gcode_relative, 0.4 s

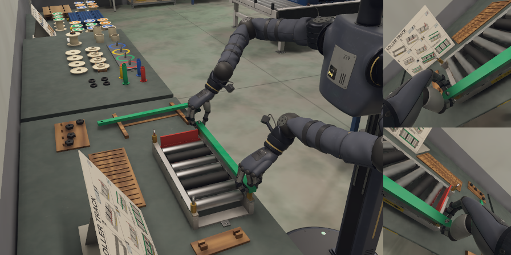R 539 -230 100, 0 0 -100, 99 13 0, 19, tips 15 30 125, 24 64 125, 7 64 126, -10 42 56, -22 41 51. L 484 191 98, 0 0 -100, -99 -13 0, 19, tips 15 -30 125, 24 -64 126, 7 -64 125, -10 -43 56, -22 -42 50. Base. Camera 853 1078 830, -18 -85 -49, -98 22 -2

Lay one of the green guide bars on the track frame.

T1 G91 G1 X-0.4 Y0.6 Z-1.5 A0.0 B0.0 C0.0 S5.4
T1 M100 (thumb) -0.3 -14.9 3.9
T1 M100 (index) 0.8 5.2 1.6
T1 M100 (middle) 1.0 7.2 2.9
T2 G91 G1 X-0.5 Y-0.2 Z-1.3 A0.0 B0.0 C0.0 S5.4
T2 M100 (thumb) -2.9 15.3 4.2
T2 M100 (index) 1.9 -8.1 2.6
T2 M100 (middle) 0.3 -4.9 2.2
